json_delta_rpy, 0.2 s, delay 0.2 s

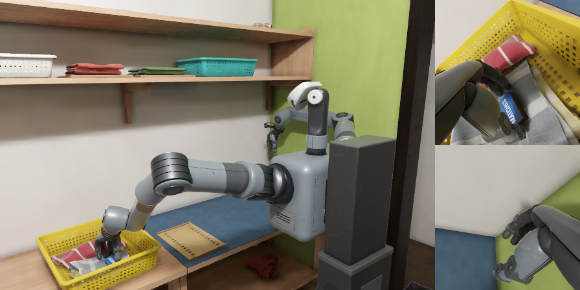R 701 -419 275, 0 0 -100, 91 -42 0, 45, tips 17 16 124, 26 78 124, 6 78 125, -15 78 121. L 466 572 44, 0 0 -100, -99 -13 0, 65, tips 17 -5 124, 27 -86 125, 6 -86 125, -16 -84 121. Base. Camera -601 804 663, 82 -53 -20, -55 -84 -2

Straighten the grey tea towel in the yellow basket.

{"left": {"position": {"x": -0.9, "y": 0.1, "z": 1.4}, "grip": 0.70}}
